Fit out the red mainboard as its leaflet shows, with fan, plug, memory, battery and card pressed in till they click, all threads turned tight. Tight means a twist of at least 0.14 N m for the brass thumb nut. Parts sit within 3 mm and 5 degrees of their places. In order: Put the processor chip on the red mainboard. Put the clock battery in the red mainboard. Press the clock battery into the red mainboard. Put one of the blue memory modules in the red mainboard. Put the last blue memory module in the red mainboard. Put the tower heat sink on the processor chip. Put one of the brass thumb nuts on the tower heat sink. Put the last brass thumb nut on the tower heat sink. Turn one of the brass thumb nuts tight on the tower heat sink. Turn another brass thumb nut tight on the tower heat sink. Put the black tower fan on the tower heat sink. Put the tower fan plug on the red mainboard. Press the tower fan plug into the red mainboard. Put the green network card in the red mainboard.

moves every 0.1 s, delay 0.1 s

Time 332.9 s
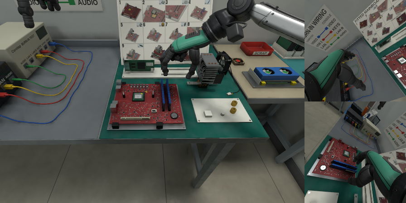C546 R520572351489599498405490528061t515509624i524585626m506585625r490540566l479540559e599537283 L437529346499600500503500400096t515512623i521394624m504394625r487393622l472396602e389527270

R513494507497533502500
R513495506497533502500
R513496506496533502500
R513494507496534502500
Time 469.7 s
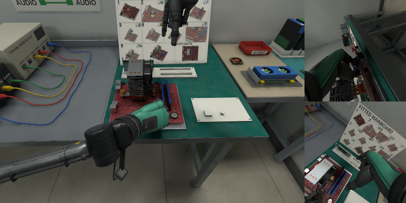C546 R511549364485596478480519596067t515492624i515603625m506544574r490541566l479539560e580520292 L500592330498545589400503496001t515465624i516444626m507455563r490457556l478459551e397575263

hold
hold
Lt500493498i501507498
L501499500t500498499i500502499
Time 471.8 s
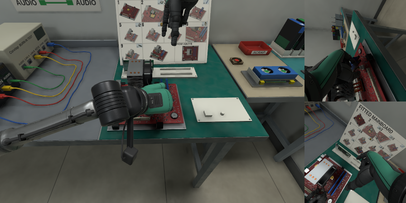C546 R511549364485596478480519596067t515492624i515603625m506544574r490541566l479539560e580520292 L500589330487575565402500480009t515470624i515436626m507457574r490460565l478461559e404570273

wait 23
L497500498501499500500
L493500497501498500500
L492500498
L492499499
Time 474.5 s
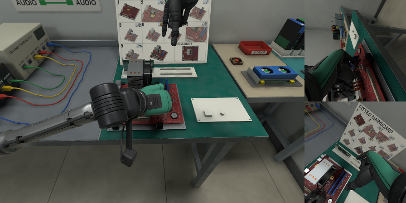C546 R511549364485596478480519596067t515492624i515603625m506544574r490541566l479539560e580520292 L499589330486574566402500479009t515470624i515436626m507457574r490460566l478461559e403570273

L494500500
L496501500
L498502500
L499503500
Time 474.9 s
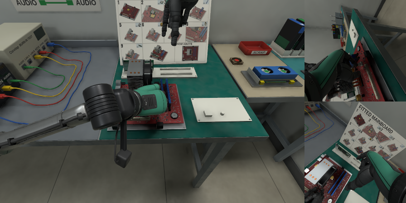C546 R511549364485596478480519596067t515492624i515603625m506544574r490541566l479539560e580520292 L496589330485574566402500478009t515470624i515436626m507456574r490460566l478461559e401570271

L499504500
L499505500i500500499
L498508501
L497511502i500501499
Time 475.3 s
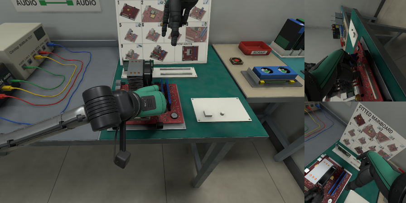C546 R511549364485596478480519596067t515492624i515603625m506544574r490541566l479539560e580520292 L496590330486574566402500478009t515470624i515436625m507456574r490460566l478461559e401570271

L497514503i500501500
L497518503
L495518502i500501501
L493517500
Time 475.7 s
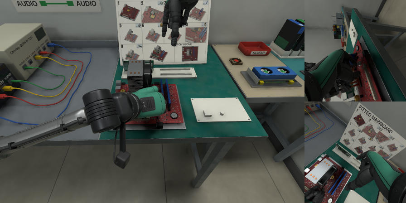C546 R511549364485597478480518596067t515492624i515603625m506544574r490541566l479539560e580520292 L496591331487573567402502479010t515470624i515436624m507456574r490460566l478461559e400571270

L494516502
L497515505i501504500
L499511503i501505500
L499506500
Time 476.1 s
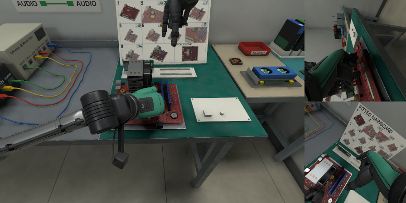C546 R511549364485597478480518596067t515492624i515603625m506544574r490541566l479539560e580520293 L496591331488573568402503479011t515470624i515434625m507456574r490460566l478461559e400571270

L500501498i501504500e502495505
L501497498i501504500
L501495499499500502500
L502495500
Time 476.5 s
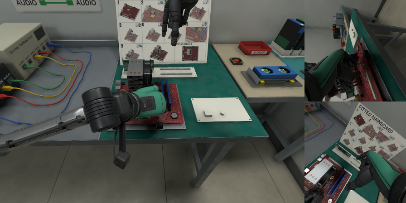C546 R511549364485596478480519596067t515492624i515603625m506544574r490541566l479539560e580520292 L496590330486574566402501479009t515470624i515436626m507456574r490460566l478461559e400569271

L508498502
L513502503i500502499
L510508502i499499500
L505511501i499497500
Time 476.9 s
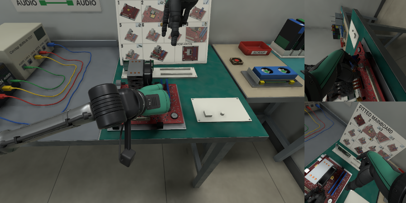C546 R511549364485596478480519596067t515492624i515603625m506544574r490541566l479539560e580520292 L499589330485574566402500479008t515470624i516439625m507456574r490460566l478461559e404570273

L501509500
hold
hold
hold
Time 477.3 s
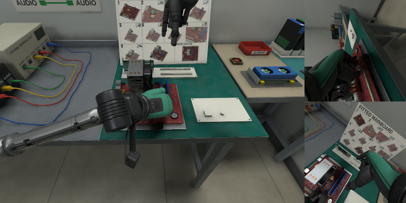C546 R511549364485596478480519596067t515492624i515603625m506544574r490541566l479539560e580520292 L500593331485574566402500479009t515470624i515436625m507456574r490460566l478461559e405571273

Lt500495500i501505500
hold
Lt500495500i501505500
Lt500495500i500505500
Lt500499500i500505500
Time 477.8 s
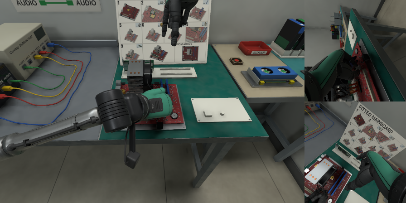C546 R511550364485596478480519596067t515492624i515603625m506544574r490541566l479539560e580520292 L500593331485574566402500479002t515466625i516441626m507456574r490460566l478461559e405571273

Lt501495498i501506498m500500499
Lt501488496i502512495m500500497r500500497l501499498
Lt502482494i503516493
Lm500500497r500500497l501499497
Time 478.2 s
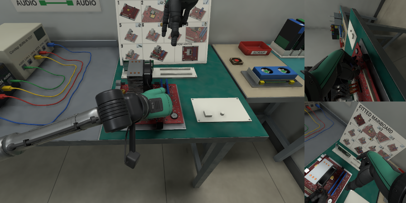C546 R511550364485596478480519596067t515492624i515603625m506544574r490541566l479539560e580520292 L500593331485574566402500479000t515465624i516443625m507456572r490459564l479460558e405571273

Lt502482494i503516494m500500497r500500497
Lm500500497l500500498
Lm500500497r500500497l500500498
hold
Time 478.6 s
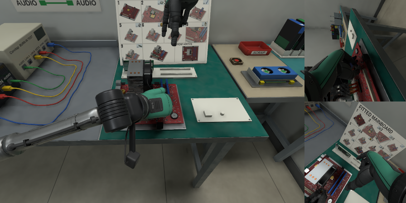C546 R511550364485596478480519596067t515492624i515603625m506544574r490541566l479539560e580520292 L500593331485574566402500479000t515463624i517443626m507456569r490460561l479460555e405571273

L500499499t502484494i502517493m500500497r500500497l500499498
L500498499
L500497500m500500497r499499498l500499498
L500496500
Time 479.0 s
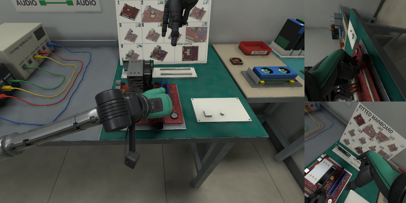C546 R511550364485596478480519596067t515492624i515603625m506544574r490541566l479539560e580520292 L500592330485574566402500479000t515464624i516443626m507456566r490460558l479459553e405571273

hold
Lm500499498r500499499l500500499
hold
hold
L498499500495509499500
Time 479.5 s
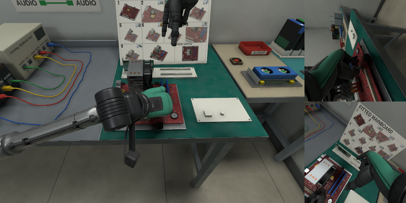C546 R511550364485596478480519596067t515492624i515603625m506544574r490541566l479539560e580520292 L500592331485574566402500479000t515463624i516443625m507455563r490458556l478458551e405571273

L497498501490518498500
L498498503488514501500
L500500503489506506500
L502501502493502506500
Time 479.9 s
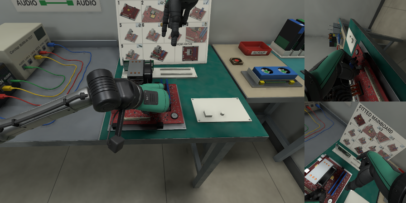C546 R511550364485596478480519596067t515492624i515603625m506544574r490541566l479539560e580520292 L500592331494583555400495496000t515463624i516443625m507455563r490458556l478459551e403565275

L502500502
L502500502
L502500502501500499500
L500501500506499495500
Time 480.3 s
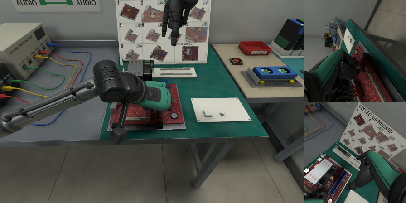C546 R511550364485596478480519596067t515492624i515603625m506544574r490541566l479539560e580520292 L501592332492584554400493497000t515464624i516443625m507455563r490458556l478459551e405565277

L499501498511499491500
L498501497512499489500
L497502497511499489500
L498502497508500492500
